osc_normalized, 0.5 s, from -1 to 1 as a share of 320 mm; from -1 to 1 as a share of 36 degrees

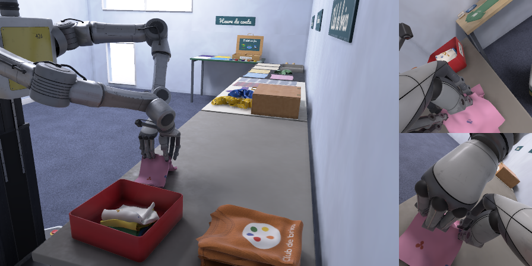R 634 99 90, 0 1 -100, -8 100 2, 0, tips 17 39 134, 27 52 135, 9 56 136, -12 51 132. L 553 84 89, 1 -1 -100, -9 100 -1, 0, tips 17 -42 134, 25 -55 136, 4 -53 135, -11 -51 132. Base. Camera 1107 -946 586, -30 90 -33, 95 33 3

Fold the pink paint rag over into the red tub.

[0.009, -0.007, 0.143, 0.000, 0.000, 0.000, 1.00, 0.000, 0.000, 0.000, 0.000, 0.000, 0.000, 0.000, 0.000, 0.000, 0.000, 0.000, 0.000, 0.006, -0.005, 0.144, -0.003, -0.002, -0.012, 1.00, 0.000, 0.000, 0.000, 0.000, 0.000, 0.000, 0.000, 0.000, 0.000, 0.000, 0.000, 0.000, 0.000, 0.000, 0.000]
